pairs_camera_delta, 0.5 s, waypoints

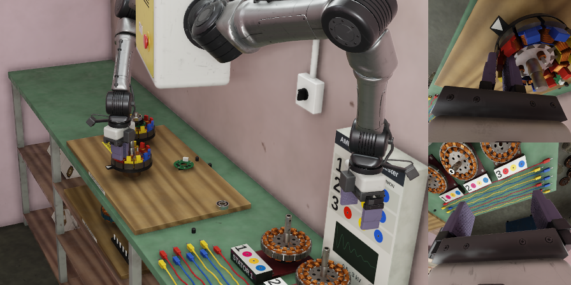R 310 146 1524, -4 91 42, 24 41 -88, 94. L -296 37 2247, -4 91 42, 53 -33 78, 14. Base. Camera 1893, 4 -91 -42

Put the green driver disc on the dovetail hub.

R: position x=+0 y=+0 z=+0 | L: position x=+36 y=-62 z=-7 rotation rx=-0.1 ry=+4.8 rz=+2.3
